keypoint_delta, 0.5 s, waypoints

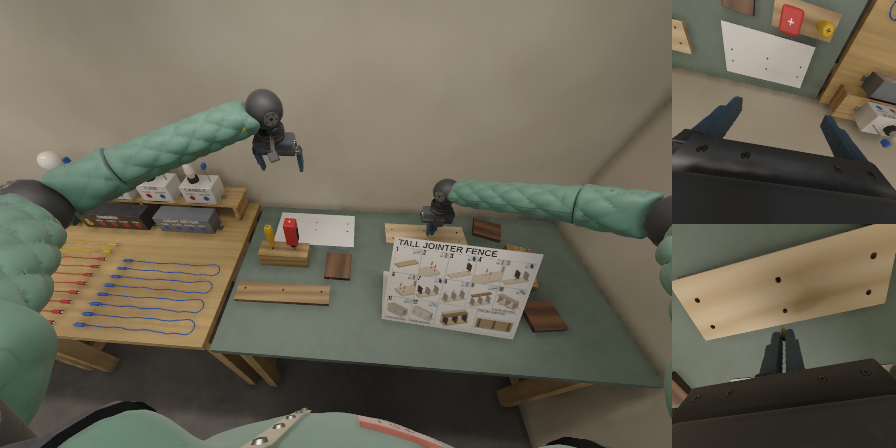R 376 768 657, 0 100 -1, 100 0 -6, 6. L -170 464 668, 1 97 25, -100 0 7, 110. Base. Camera 858, 0 74 67, 100 0 0

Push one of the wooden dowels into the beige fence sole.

R375505523506500501493501502 L498500500 B500500500
